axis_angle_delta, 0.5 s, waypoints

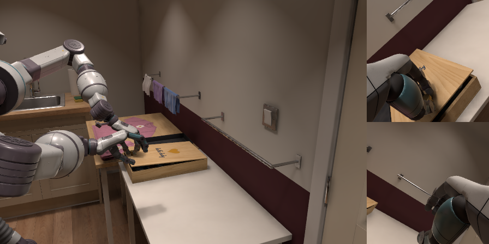R 653 -65 1039, 69 16 -71, 69 16 70, 50, tips 21 23 154, 30 93 155, 6 93 154. L 615 255 918, 9 3 -100, -99 13 -8, 11, tips 22 -41 153, 30 -73 155, 6 -73 155. Base. Camera 693 -1215 1543, 12 94 -31, 99 -13 -1

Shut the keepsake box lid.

right position: 0.0 0.0 0.0; gripper: 5.0; thumb: 0.0 0.1 0.0; index: 0.0 0.0 0.0; middle: 0.0 -0.1 0.0
left position: -0.2 0.0 -1.4; rotation: 0.09 -1.00 0.01 1.8; gripper: 0.0; thumb: 0.1 -1.3 -0.4; index: 0.0 0.8 -0.3; middle: 0.0 0.3 -0.1
base: 0.0 0.0 0.0
